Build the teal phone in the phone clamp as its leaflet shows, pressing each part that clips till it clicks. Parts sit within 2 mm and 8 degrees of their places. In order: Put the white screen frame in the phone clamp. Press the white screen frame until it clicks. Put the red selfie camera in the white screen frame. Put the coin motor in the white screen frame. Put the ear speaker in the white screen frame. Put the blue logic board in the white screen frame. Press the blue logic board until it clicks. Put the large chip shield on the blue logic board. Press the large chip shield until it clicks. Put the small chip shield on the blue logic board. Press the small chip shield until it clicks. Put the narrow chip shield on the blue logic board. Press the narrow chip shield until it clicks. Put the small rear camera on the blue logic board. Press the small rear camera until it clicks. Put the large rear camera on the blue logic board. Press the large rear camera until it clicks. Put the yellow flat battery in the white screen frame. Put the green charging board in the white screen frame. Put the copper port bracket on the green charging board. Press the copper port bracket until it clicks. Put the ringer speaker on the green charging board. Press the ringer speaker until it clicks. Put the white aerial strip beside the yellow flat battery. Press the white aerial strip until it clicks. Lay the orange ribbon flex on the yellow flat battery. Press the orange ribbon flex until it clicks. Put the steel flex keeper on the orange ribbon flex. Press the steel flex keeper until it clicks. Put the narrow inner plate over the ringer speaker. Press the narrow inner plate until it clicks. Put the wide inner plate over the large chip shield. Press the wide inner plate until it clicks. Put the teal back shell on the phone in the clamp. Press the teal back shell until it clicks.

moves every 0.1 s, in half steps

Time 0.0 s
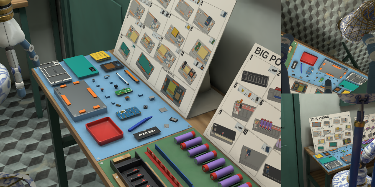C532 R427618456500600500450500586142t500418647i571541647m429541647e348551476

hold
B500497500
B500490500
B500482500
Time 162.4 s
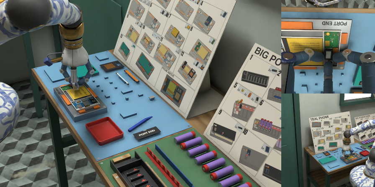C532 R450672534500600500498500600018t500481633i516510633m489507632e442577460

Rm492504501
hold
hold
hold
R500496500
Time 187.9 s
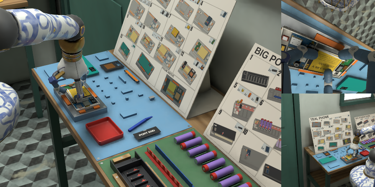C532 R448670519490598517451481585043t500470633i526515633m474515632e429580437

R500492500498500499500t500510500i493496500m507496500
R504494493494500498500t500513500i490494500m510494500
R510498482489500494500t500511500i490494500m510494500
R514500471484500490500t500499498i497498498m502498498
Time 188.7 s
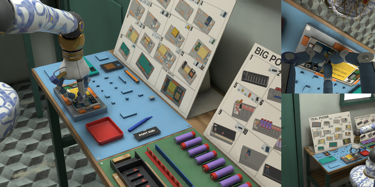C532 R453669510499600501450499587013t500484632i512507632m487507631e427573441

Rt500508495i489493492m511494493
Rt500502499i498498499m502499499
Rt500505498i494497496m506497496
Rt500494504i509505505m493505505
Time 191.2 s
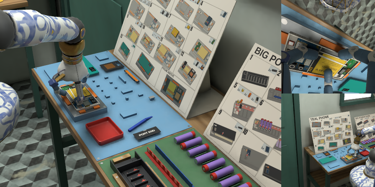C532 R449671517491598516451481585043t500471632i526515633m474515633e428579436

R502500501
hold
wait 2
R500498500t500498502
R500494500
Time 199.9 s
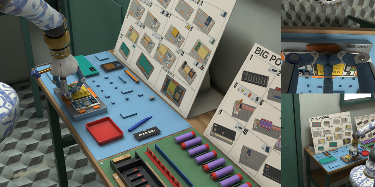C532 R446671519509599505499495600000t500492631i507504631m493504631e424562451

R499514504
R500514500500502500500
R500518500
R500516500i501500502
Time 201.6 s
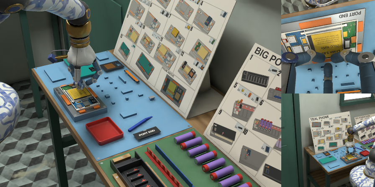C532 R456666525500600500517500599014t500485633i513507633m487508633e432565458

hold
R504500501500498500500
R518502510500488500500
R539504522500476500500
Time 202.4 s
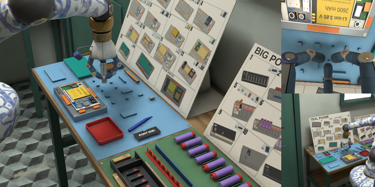C532 R475666536499600500485500599014t500485633i513507633m487508633e444577466

R597504557501458498500
R589510554501460498500
R570530543501464496500
R548548527499472496500
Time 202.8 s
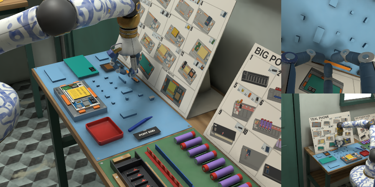C532 R494669548499600500457499590014t500485633i513507633m487508633e453590480

R528536516499484496500
R518514510
R513502506
R513502506
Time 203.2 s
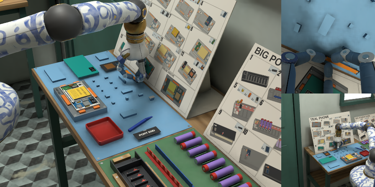C532 R499674550500600500450500587014t500485633i513507633m487508633e455595484

R514504509
R513504506
R502500501
R492496497m499500500
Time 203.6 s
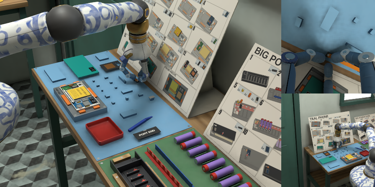C532 R501674551501600500450500587014t500485633i513507633m487508633e456596486

R492494497
hold
hold
hold
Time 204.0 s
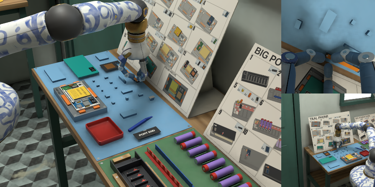C532 R500674551501600500450500587015t500485632i513507633m487508633e455595485

R502506501
R502510501501500503500
R502512501
R500510500
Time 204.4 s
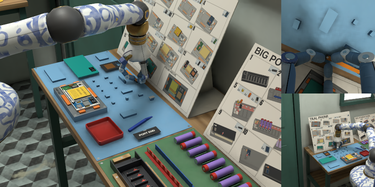C532 R500675551499600500450499587015t500485632i513507633m486508633e456597485

R499508502
R500506500
R500506500
hold
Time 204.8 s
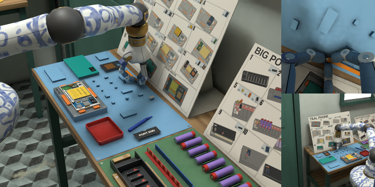C532 R500677551500600501450499587014t500485632i513507633m487508633e456597485

Rm500499500
Rt500503500i497499500m502498500
Rt500505500i496498500m504497500
Rt500505500i496497500m504497500
Rt500505500i496497500m504497500
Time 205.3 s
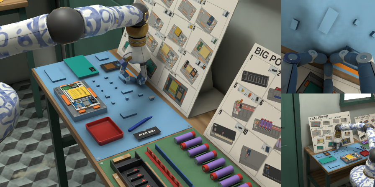C532 R500677551500600501450499587008t500488633i510506633m489506633e456597485

Rt500500499i499499499m501499499
Rt500502498i497498497m503498497
Rt500502497
hold
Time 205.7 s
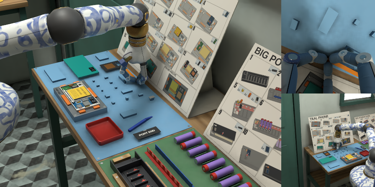C532 R500677551499600501450499587007t500488633i510506633m490506633e456597485

hold
R498492499
R493482496
R481466483
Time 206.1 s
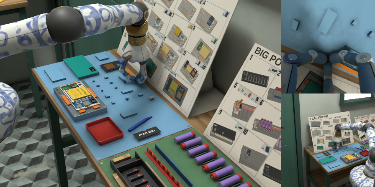C532 R500675551499600501450499587007t500488632i510506633m490506633e456596485

R464456469498500499500
R441466450496500499500
R423482435
R414492424498498499500
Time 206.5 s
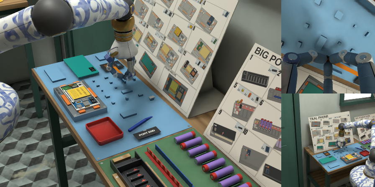C532 R488669540501600499450502587007t500488632i510506633m490506633e450585472

R414496424496498501500
R413500426496500501500e455464429
R412502425
R415506426497500501500
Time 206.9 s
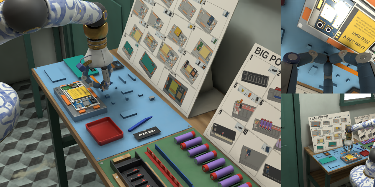C532 R469668524503600497450504586007t500488632i510506633m490506633e439576455

R420508432496500501500
R438504447
R458498462
R481498483
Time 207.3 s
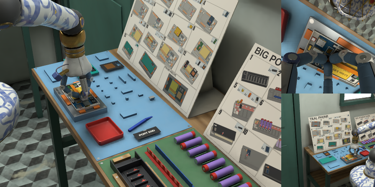C532 R455669512504600495450506586007t500488632i510506633m490506633e429570446

R493500496497500501500
hold
hold
R501506498503498503500
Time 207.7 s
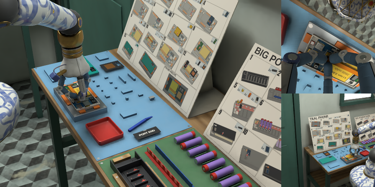C532 R454669511504600494450507586007t500488632i510506633m490506633e429570446

R499514497504498506500
R499512497503500503500
R500508500
R500504500
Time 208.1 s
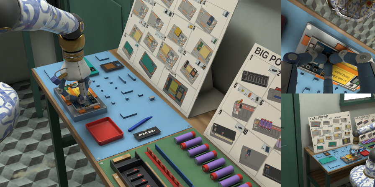C532 R454672511501600497449504586007t500488632i510506633m490506633e430572445

R500502500
hold
hold
R499500502
hold
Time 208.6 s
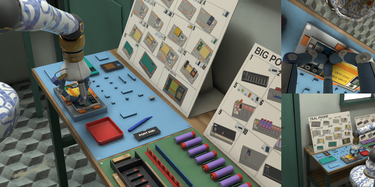C532 R454672511501600497449504586007t500488632i510506633m490506633e430572445

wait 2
Rt500501500i498499499m502499499
Rt500499500i499500500m501500500
Ri501501500m499501500
Rt500498500i502501500m498501500
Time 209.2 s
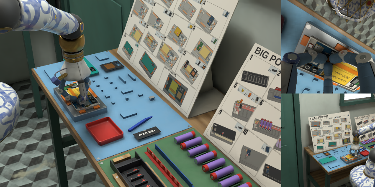C532 R454672511501600497449504586008t500488633i510506633m490506633e430572445

Rt500497500i503502500m497502500
Rt500497500i503502500m497502500
hold
hold
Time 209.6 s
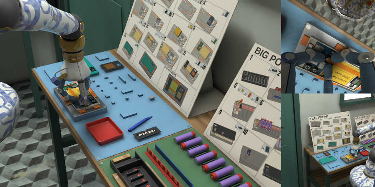C532 R454672511501600497449504586015t500484633i513508633m487508633e430572445

R500498500
R500494500
R500488500502500501500
R500484500506500502500
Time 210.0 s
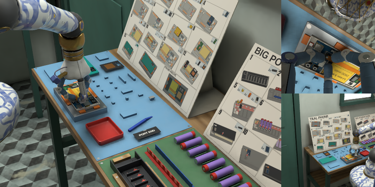C532 R454670511501600498449502586015t500484633i514508633m486508633e429572444

R500486500505500504500
R500492500
hold
hold
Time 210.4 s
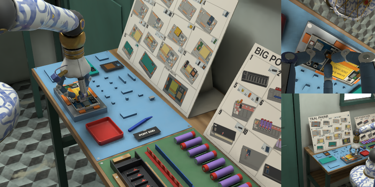C532 R454669511499600499449500586015t500484633i514508633m486508633e428572443

R490504518t500505500i495497500m505497500
R479510535
R478510539501500498500t500501500i499499499m501499499e521504524
R483506532t500505497i494496495m507496495e517504519
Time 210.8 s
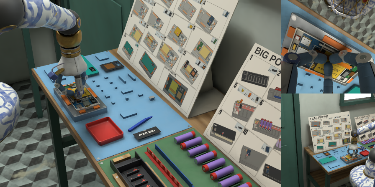C532 R450671518500600500449501586007t500488632i510506632m490506632e431572447

R488504523t500502500i499499500m501499500
R493504514t500503498i495497497m505497497
R496508507t500506496i491495494m509495494
R497514501t500499501i501501501m499501501
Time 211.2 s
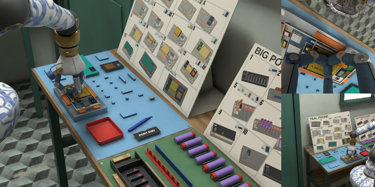C532 R448672520500600500449500586000t500492630i506503630m494503630e433572450

R500516500
R500516500
R500516500t500498503i502502503
R500514500t500497503i502502503
Rt500500501i498499500m502499500
Rt500503499i494497497m506497497
R500512500t500506498i491496495m509495495
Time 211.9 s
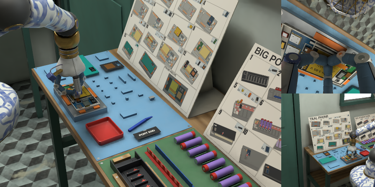C532 R448673520501600500449501586000t500492629i506503629m493503629e434573450

R500500500t500506497m509495494
R500486500i492496495
R500478500t500503499i495498497m505497497
R504476499t500498501i501501501m499501500
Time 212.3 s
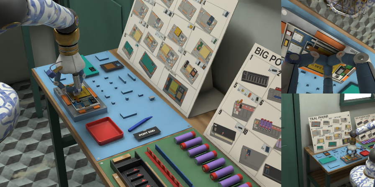C532 R448670520500600500449500586000t500492630i506503630m494503630e432571449

R523486500t500490502i510506502m491506502
R551498501t500487503i512508503m488507502
R584498501t500490501i510506502m490506502
R609494502
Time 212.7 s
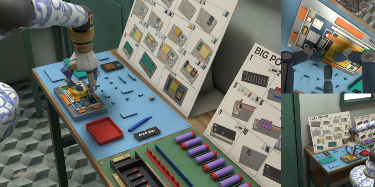C532 R462668521500600500449500586024t500479633i517510633m483510632e435574450

R623494500
R625496501
R625498501501502498500
R622502502
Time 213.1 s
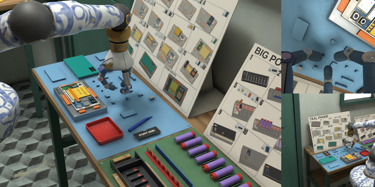C532 R490667521498600500450499587026t500479632i518510633m482511633e444583456

R622508502
R614510501
R589518501
R559526499
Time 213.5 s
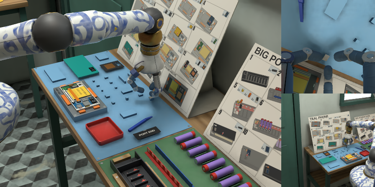C532 R511671521498600501450499587026t500479632i518510633m482511633e452594467

R530518500
R510506501
R502500501499500497500
hold
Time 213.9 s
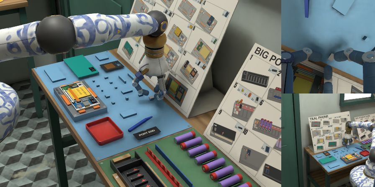C532 R514672522499600500450500587026t500479632i518510633m482511633e454596469

hold
R500508500
R501518503
R501518503
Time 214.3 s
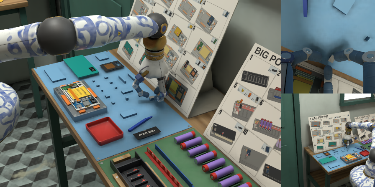C532 R514675522500600500450500587026t500479632i518510633m482511633e454597469

R502514501499500497500
R500508500
R500506500
hold
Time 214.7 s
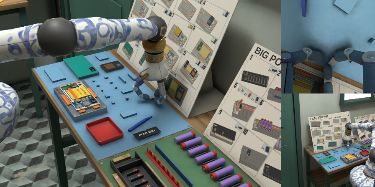C532 R514677522501600499450501587026t500479632i518510633m482511633e454598469

hold
Rt500503500i498499500m503499500
Rt500506500i496498500m504497500
Ri496498500m504497500
Rt500501500i498499500m502499500
